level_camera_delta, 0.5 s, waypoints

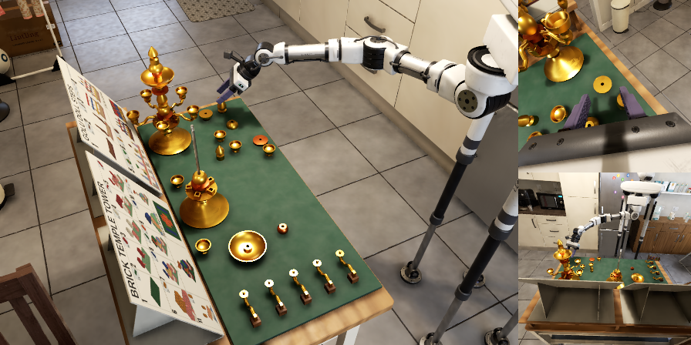R -147 950 1338, -71 71 -3, -4 0 100, 53. Base. Camera 1058, -1 71 71, 100 1 0

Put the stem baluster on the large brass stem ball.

R499509532500500500500 B500500500
